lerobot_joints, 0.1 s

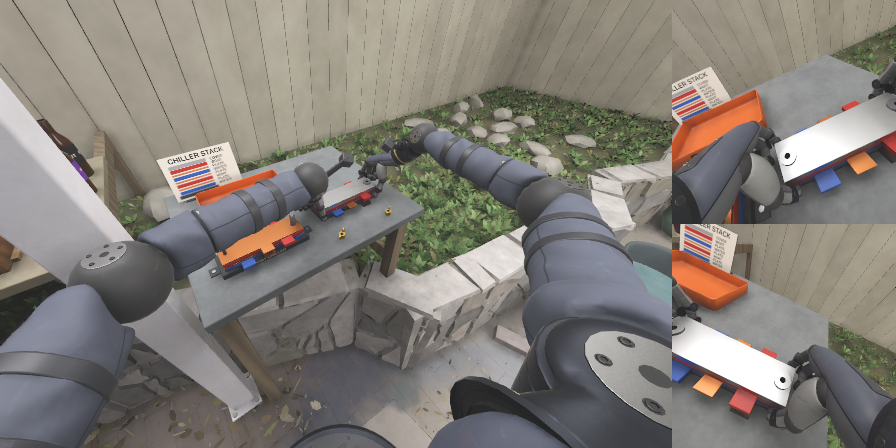R joints 76 58 -75 63 103 -53 -7, 659 -405 20, -4 28 -96, 99 17 1, 34, tips 15 13 124, 15 80 125, 7 43 70, -10 40 63, -21 39 57. L joints 84 -16 -92 52 49 -67 93, 629 -218 19, 6 -29 -96, -98 -17 -1, 34, tips 15 -12 124, 15 -80 125, 6 -44 71, -10 -40 63, -21 -39 57. Torso joints 552. Base. Camera 125 -36 469, 66 -32 -69, -43 -90 0
{"right_j1.pos": 75.8, "right_j2.pos": 58.2, "right_j3.pos": -75.5, "right_j4.pos": 63.3, "right_j5.pos": 103.1, "right_j6.pos": -53.2, "right_j7.pos": -7.0, "right_grip.pos": 35, "right_thumb_x.pos": 15.0, "right_thumb_y.pos": 13.0, "right_thumb_z.pos": 124.4, "right_index_x.pos": 15.2, "right_index_y.pos": 80.4, "right_index_z.pos": 125.4, "right_middle_x.pos": 6.6, "right_middle_y.pos": 43.2, "right_middle_z.pos": 70.0, "right_ring_x.pos": -9.5, "right_ring_y.pos": 39.9, "right_ring_z.pos": 62.6, "right_little_x.pos": -20.7, "right_little_y.pos": 39.0, "right_little_z.pos": 56.6, "left_j1.pos": 84.4, "left_j2.pos": -16.1, "left_j3.pos": -92.0, "left_j4.pos": 52.3, "left_j5.pos": 49.0, "left_j6.pos": -66.5, "left_j7.pos": 93.2, "left_grip.pos": 36, "left_thumb_x.pos": 15.3, "left_thumb_y.pos": -12.5, "left_thumb_z.pos": 124.3, "left_index_x.pos": 15.3, "left_index_y.pos": -80.0, "left_index_z.pos": 125.3, "left_middle_x.pos": 6.3, "left_middle_y.pos": -43.9, "left_middle_z.pos": 71.1, "left_ring_x.pos": -9.6, "left_ring_y.pos": -40.2, "left_ring_z.pos": 62.8, "left_little_x.pos": -20.9, "left_little_y.pos": -39.5, "left_little_z.pos": 56.6, "t1.pos": 552.1, "forward.pos": 0.0, "left.pos": 0.0, "turn_left.pos": 0.0}

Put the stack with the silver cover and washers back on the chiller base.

{"right_j1.pos": 75.8, "right_j2.pos": 58.2, "right_j3.pos": -75.4, "right_j4.pos": 63.3, "right_j5.pos": 103.2, "right_j6.pos": -53.2, "right_j7.pos": -7.0, "right_grip.pos": 19, "right_thumb_x.pos": 16.1, "right_thumb_y.pos": 32.6, "right_thumb_z.pos": 121.3, "right_index_x.pos": 16.4, "right_index_y.pos": 61.6, "right_index_z.pos": 122.4, "right_middle_x.pos": 6.6, "right_middle_y.pos": 43.1, "right_middle_z.pos": 67.8, "right_ring_x.pos": -9.5, "right_ring_y.pos": 39.9, "right_ring_z.pos": 59.6, "right_little_x.pos": -20.1, "right_little_y.pos": 40.0, "right_little_z.pos": 54.4, "left_j1.pos": 84.4, "left_j2.pos": -16.1, "left_j3.pos": -91.9, "left_j4.pos": 52.3, "left_j5.pos": 49.0, "left_j6.pos": -66.5, "left_j7.pos": 93.2, "left_grip.pos": 20, "left_thumb_x.pos": 16.3, "left_thumb_y.pos": -32.3, "left_thumb_z.pos": 122.2, "left_index_x.pos": 17.3, "left_index_y.pos": -60.0, "left_index_z.pos": 122.3, "left_middle_x.pos": 6.3, "left_middle_y.pos": -43.9, "left_middle_z.pos": 68.8, "left_ring_x.pos": -9.6, "left_ring_y.pos": -40.2, "left_ring_z.pos": 60.6, "left_little_x.pos": -20.9, "left_little_y.pos": -39.5, "left_little_z.pos": 54.6, "t1.pos": 552.2, "forward.pos": -0.1, "left.pos": 0.0, "turn_left.pos": 0.0}
